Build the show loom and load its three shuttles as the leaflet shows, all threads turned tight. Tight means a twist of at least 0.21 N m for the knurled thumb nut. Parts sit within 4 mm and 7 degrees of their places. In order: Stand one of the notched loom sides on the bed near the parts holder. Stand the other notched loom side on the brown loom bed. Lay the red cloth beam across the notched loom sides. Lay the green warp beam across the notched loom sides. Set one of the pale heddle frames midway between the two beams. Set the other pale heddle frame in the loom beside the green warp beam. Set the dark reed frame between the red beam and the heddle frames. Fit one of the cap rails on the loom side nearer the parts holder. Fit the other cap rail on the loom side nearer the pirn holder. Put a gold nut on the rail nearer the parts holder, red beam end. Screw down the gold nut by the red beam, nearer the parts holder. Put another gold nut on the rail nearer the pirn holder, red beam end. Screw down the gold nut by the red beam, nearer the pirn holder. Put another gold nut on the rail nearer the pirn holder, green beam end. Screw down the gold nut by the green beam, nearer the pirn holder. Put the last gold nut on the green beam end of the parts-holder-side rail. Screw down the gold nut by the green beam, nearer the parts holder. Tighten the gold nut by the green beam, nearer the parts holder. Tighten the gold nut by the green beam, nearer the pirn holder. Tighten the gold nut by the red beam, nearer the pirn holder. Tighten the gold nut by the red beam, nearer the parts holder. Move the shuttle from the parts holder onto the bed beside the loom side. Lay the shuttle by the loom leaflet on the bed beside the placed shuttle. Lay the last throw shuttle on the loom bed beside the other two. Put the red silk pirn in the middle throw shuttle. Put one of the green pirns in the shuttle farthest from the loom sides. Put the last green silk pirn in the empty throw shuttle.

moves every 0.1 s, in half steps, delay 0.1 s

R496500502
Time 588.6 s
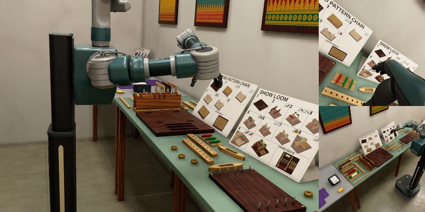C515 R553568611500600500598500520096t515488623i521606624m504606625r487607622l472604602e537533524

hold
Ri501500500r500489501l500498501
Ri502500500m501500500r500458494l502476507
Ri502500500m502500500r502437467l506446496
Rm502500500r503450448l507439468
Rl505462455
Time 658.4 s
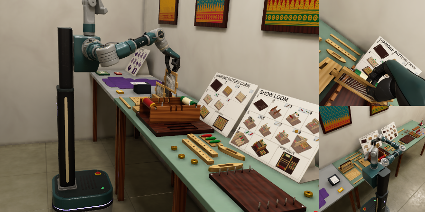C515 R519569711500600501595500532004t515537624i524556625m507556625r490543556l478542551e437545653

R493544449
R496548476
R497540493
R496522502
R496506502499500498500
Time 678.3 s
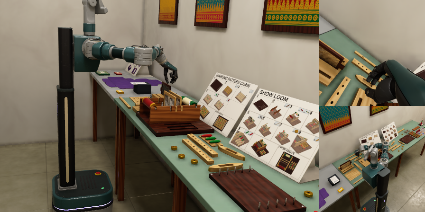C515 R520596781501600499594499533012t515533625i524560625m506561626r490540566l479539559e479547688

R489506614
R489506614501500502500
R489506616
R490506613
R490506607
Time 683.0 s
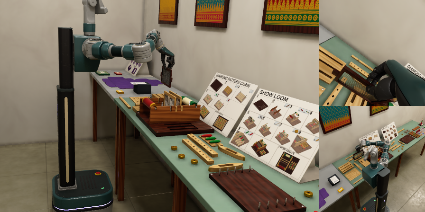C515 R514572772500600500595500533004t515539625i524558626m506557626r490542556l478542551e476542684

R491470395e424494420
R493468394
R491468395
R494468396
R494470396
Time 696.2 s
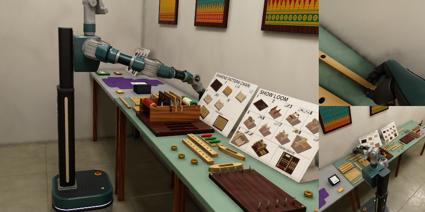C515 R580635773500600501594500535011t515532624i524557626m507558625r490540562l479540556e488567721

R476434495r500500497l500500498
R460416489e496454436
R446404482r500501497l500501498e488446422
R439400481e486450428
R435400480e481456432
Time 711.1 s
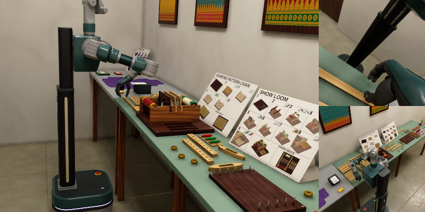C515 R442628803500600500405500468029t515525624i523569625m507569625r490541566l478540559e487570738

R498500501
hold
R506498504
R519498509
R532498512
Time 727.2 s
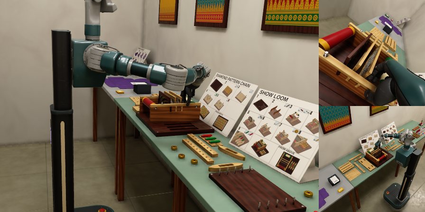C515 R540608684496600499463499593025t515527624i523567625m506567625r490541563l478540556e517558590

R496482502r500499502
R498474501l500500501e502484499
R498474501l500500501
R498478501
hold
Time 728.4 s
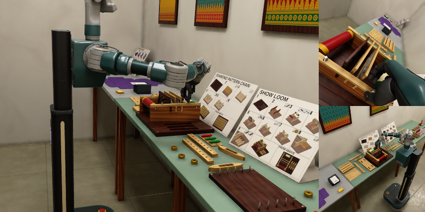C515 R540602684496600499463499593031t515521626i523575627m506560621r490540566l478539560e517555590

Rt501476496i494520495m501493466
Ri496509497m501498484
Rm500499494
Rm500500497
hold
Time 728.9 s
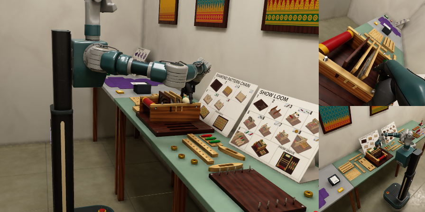C515 R540602684496600499463499593071t515488623i516604624m506543577r490540566l478539560e517555590

hold
R496482502t500508502i500497501
R497464497500502500500t500514502i500492502
R495440483500506500500t500516501i500489501
R493432464500510500500t499512500i499488500
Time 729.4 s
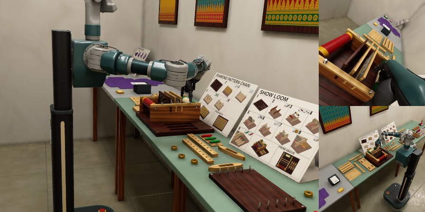C515 R540598683496600499464499593059t516498625i515599626m506544575r490540566l478539560e517554590

R489448435499518498500t499510500i499489500e479470431
R488478412499524498500t500511500i500488500
R488510396500528500500t500513500i500488500
R487530395500528500500t500510500i500489500
R485540395500528500500t500500499i500498500
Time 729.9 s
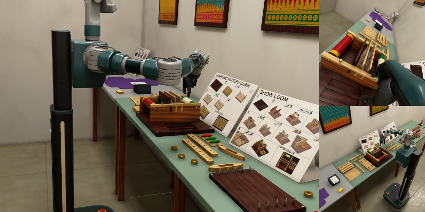C515 R538591663497600500482499598031t515516625i515580625m506544575r490540566l478539560e510549571

R485538395499528498500t501505499i501493499m500500498r500500499l501501499
R487538395499530498500t500501500i500496500m500500499r500500501l501500500e424494415
R485538395497530499500t500503500i500496500m500500501
R485538395500528500500t500503500i500496500m500500501r501500500
R485540395500528500500t500501500i500499500
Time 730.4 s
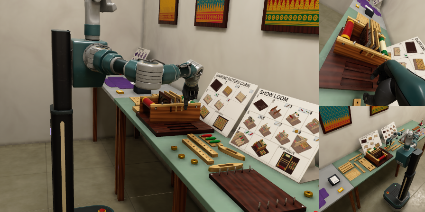C515 R535601635498600500508500600023t515520624i515573625m506543574r490540566l479539560e491550547

R489540394499528498500t500504499i500495499r500500499
R488538396497528499500t500499500i500501500r499500500
R488538396497528499500
R486538397499528498500
R485538395499528498500
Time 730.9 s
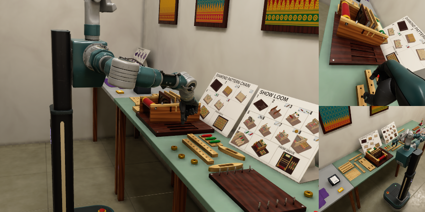C515 R532612608499600500533500594022t515521624i515572625m506543574r490540566l479539560e469547533

R487538395500530500500
R487538395500530500500
R486538397499528498500e442488486
R486536403497526499500
R488532413499524498500
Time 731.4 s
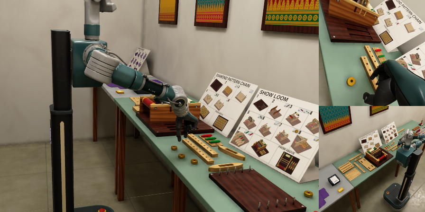C515 R529622581500600501556499583022t515521624i515573625m506543574r490540566l479539560e451541528

R491524434497518499500
R494514457498512501500
R496506482
R498502494500502500500
hold
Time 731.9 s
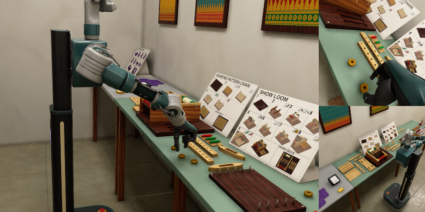C515 R528626568500600500565500576022t515521624i515573625m506543574r490540566l479539560e445540527

hold
hold
hold
R500498504
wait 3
R499510503
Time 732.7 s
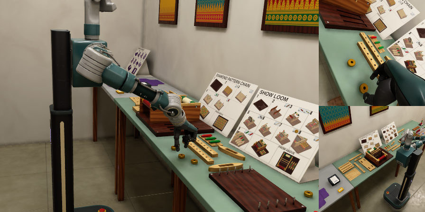C515 R528626568500600500565500576022t515521624i515573625m506543574r490540566l479539560e445540527

R499520503
R498530501
R500532500
R500530500
R499522503
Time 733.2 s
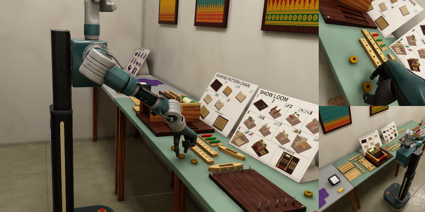C515 R528633568500600500565500576022t515521624i515573625m506543574r490540566l479539560e448541527

R496512502
hold
hold
hold
Rt500504500i500496500
hold
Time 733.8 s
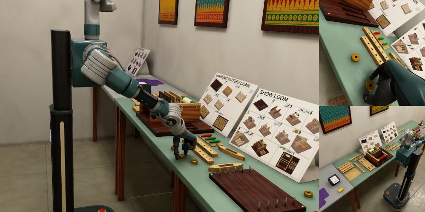C515 R528635568500600500565500576022t515521624i515572625m506543574r490540566l479539560e449542527

Rt500504500i500496500
Rt500504500i500496500
Ri499496500
Rt499503500i499496500
Rt500503500i500495500
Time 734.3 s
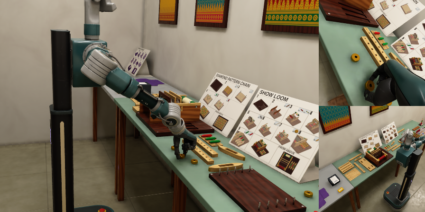C515 R528635568500600500565500576013t516527624i515567625m506543574r490540566l479539560e449542527

Rt500501500i500498500
Rt501505499i501494499m500500499r500500499l500501499
Rt501510498i501491497m500500497r500500497l500500497
R499490503l501500497
R499474503t501511497i502490497m500500497r500500497l501500497
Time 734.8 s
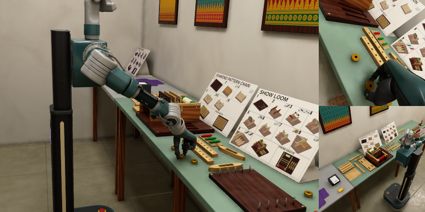C515 R528635568500600500565500576011t515528624i515564625m506543572r490540564l479539558e449542527

R497452512500496500500m500500497r500500497l501501497
R492434527500492500500m500500497
R485434555500486500500m500500497r500501497l500500498
R479446581500480500500m500500497r500501497l500500498
R475458603500476500500
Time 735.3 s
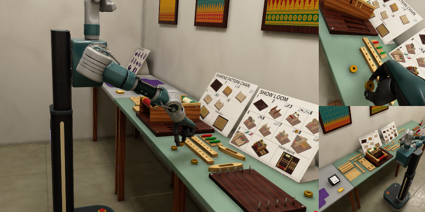C515 R526622575500600500560500580011t515528624i516564625m506544568r490541559l479540554e445539527

R474464610500474500500m500500497r500501498l500501498
R474466611500472500500
R473466612500472500500
R472466610500472500500m500501498r500501499l500501499
R472466610500472500500
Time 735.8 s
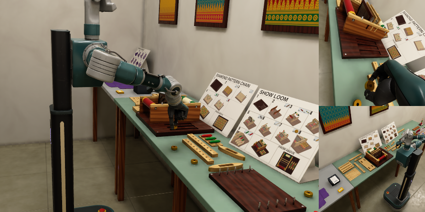C515 R520613603500600500539500592011t515528624i516564625m506544564r490542557l478541552e453541528

R472466610500472500500
R472468610502474499500
R472468610503474501500
R472466610501472502500
R472466610500472500500
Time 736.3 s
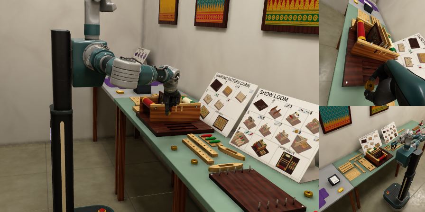C515 R513605631500600500516500599011t515528624i516564625m506545563r490542556l478542551e471547534

R472466610502474499500t502510498i500490498r500501499e593520564
R470466611502474499500e593512573
R471466609500472500500e593506584
R471466609500472500500
R471466609500472500500
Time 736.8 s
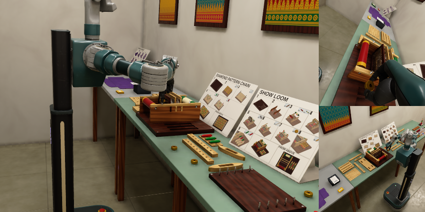C515 R506596658500600500491500600011t516528624i515565626m506545563r490543556l478542551e496552552

R470464611502474499500
R469468609502474499500
R471466609500474500500e555488616
R471466609500472500500e546482620
R472468610502472499500
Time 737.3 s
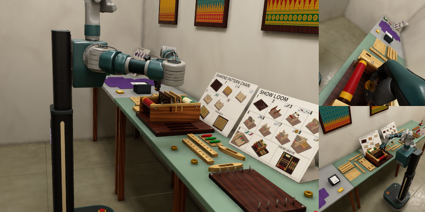C515 R499588686500600500468500595011t516528624i515565626m506545563r490543556l478542551e514551581

R471470609502472499500
R471482604502474499500
R472506595500476500500
R478536575500482500500
R486558548500488500500e497526547
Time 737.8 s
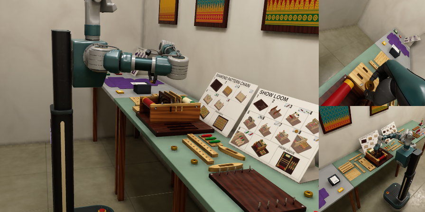C515 R493585713500600500447500585011t516529624i515565626m506545563r490543556l478542551e520550612

R493564523
R497552508
R497534503502500499500
R498514501
hold
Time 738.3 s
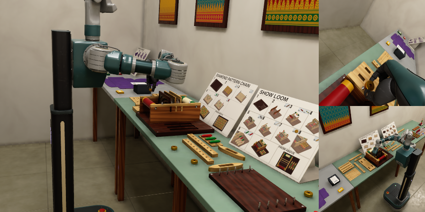C515 R492597717500600500443500582011t516529624i515565626m506545563r490543556l478542551e519556619

Rt500510498i502489497
hold
hold
hold
R496500500
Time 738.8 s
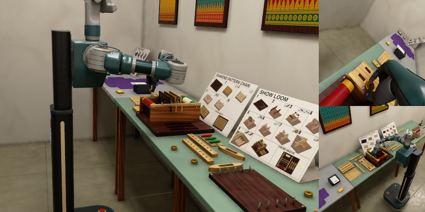C515 R492597717500600501443499582011t516528625i515565626m506545563r490543556l478542551e519556618

hold
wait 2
R498502501
R497506503498500501500
R497510503
R497512503
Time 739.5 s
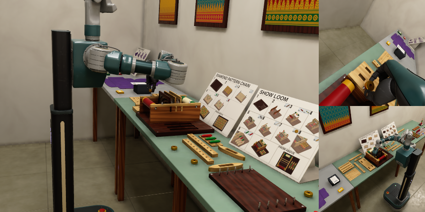C515 R491598717500600500444500583011t516528625i515565626m506545563r490543556l478542551e519557618

R498512501
R498512501
R498512501
R496512502
R496510502
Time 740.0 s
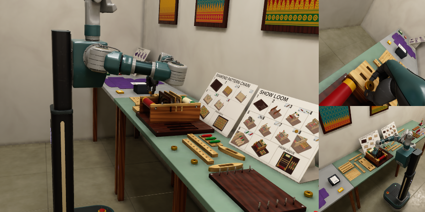C515 R491601717499600500443500583011t516528625i515565626m506545563r490543556l478542551e519559619

R498510501
R498506501
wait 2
Rt501505499i501495499m500500501r500500501l500500501
Rt500496500i500504500m500500502r500499502l500499502
Rt498495500i501505500m500500503
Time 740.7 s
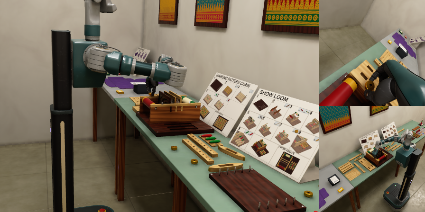C515 R491603717500600500443500583012t515528625i515565626m506545563r490543556l478542551e519560618

Rt493497500i507503500m500500503r500499502l501499502
Rt487502500i512498500r500500502
Rt485507500i514493500m500500502l501500502
Rt490508500i509492500r500500502
Rt499509500i502491499m500500502l500500501
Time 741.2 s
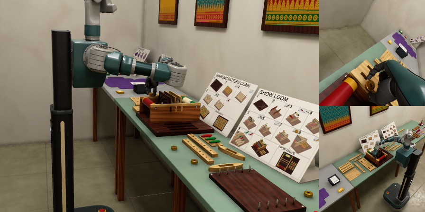C515 R491603717500600500444500583014t503527625i528566626m506544567r490542559l479540554e519560618

Rt506511499i495490498
Rt509512499i493489497
Rt510507500i495492498l500500501
Rt510506499i495492497
Rt511506499i495493497r500500501
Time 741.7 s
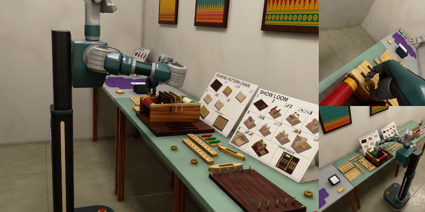C515 R491603717499600500444500583002t501534625i528559626m506544568r490542561l478540555e519560618

Rt511507498i494493497m500500501
Rt512508498i494492497
Rt512509497i493492496
Rt512510497i493491496
R498500501t511511497
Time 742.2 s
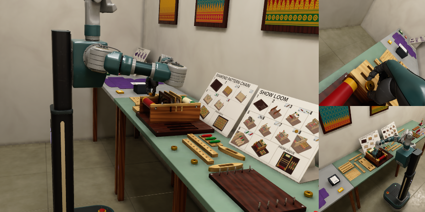C515 R491603717499600500443500582009t508530625i522563626m506544569r490542562l478540556e519560618

Rt509512497i497488497
Rt504500499i498500500
Rt503496499i499503500
Rt501496500i500504500
Rt496497500i504502500
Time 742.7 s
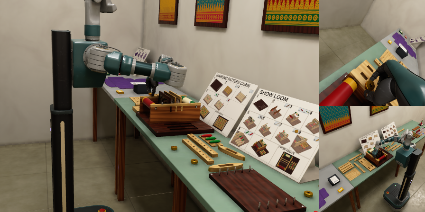C515 R491603717499600500443500582014t517527625i515567626m506544569r490542562l478540556e519560618

Rt488501500i510499500
Rt484505500i515495500
Rt485508500i513493500
Rt494509500i506492499
Rt503511499i497490498
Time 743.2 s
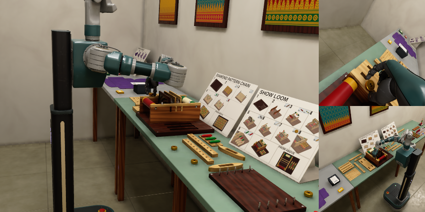C515 R491603717500600500444500583012t501528625i530565626m506544569r490542562l478540556e519560618

Rt509512499i493488497
Rt511507500i494491498
hold
Rt511507499i495492497
Rt511507498i494492496
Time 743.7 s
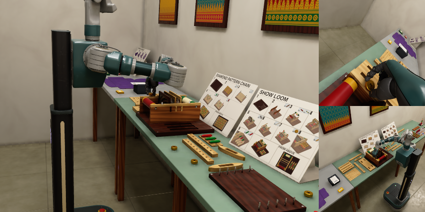C515 R491603717499600500443500582004t502533625i529559626m506544569r490542562l478540556e519560618

Rt512508497i493492496
Rt512509497i493492496
Rt511510497i493491497
Rt510512497i493490497
Rt509513496i496489497
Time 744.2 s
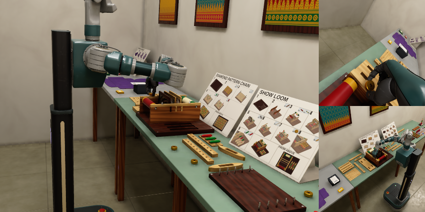C515 R491603717499600500443500582011t511528625i521564626m506544569r490542562l478540556e519560619

Rt504500500i497500500
Rt501497500i499502500
Rt501496500i499504500
Rt498497499i501503499
Rt492499500i508501500
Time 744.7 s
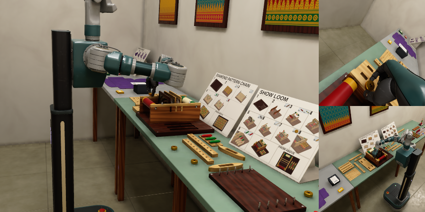C515 R491603717499600500443500582015t517526625i515567626m506544569r490542562l478540556e519560618

Rt485503500i514497500
Rt484507500i515493500
Rt490509500i509492500
Rt500510499i501491499
Rt507512499i494489498
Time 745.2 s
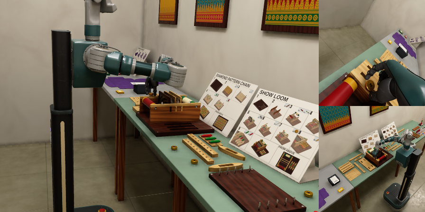C515 R491603717500600500444500583009t499530625i531563626m506544569r490542562l478540556e519560618

Rt509511499i493488497
R496500502t510506500i495492498
Rt510506499i495493497
Rt511506499i494493497
Rt511507498i493493497
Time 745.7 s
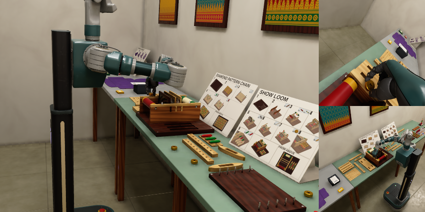C515 R491603717499600500443500582004t503533625i528559626m506544569r490542562l478540556e519560619

Rt511508497i493493496
Rt512509497i494492496
Rt511511497i495491497
Rt510512497i496490497
hold
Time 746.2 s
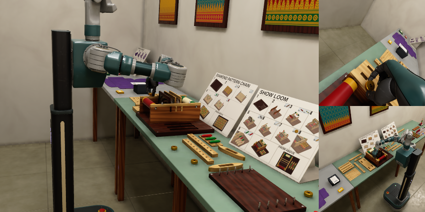C515 R491604717499600500443500582011t512529625i519564626m506544569r490542562l478540556e519560619

Rt503498500i498501500
Rt502495499i499504500
Rt501496500i500504500
Rt495498500i505503500
Rt487502500i511499500
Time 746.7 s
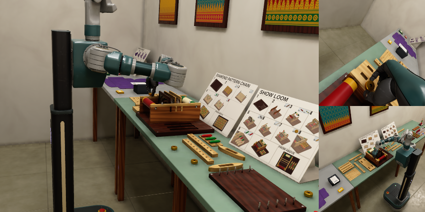C515 R491603717499600500443500582016t517525625i515568626m506544569r490542562l478540556e519560618

Rt483506500i515494500
Rt487508500i512492500
Rt496509499i504492499
Rt505511499i497490498
Rt509512499i493488497
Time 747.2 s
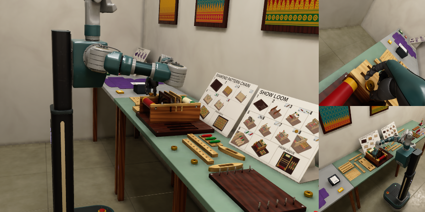C515 R491603717500600500444500583006t499532625i531561626m506544569r490542562l478540556e519560619

Rt510507500i494492498
hold
Rt511506499i495493497
Rt511507498i494493497
Rt512507498i493492497
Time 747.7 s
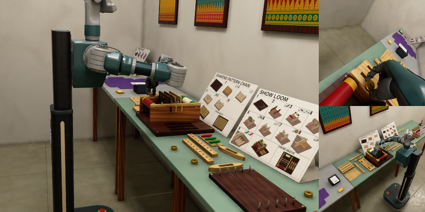C515 R491603717499600500443500582004t503533625i527560626m506544569r490542562l478540556e519560619

Rt512508497i493492496
Rt512510497i494491496
Rt511511497i495490497
Rt509512497
Rt505500500i498500500
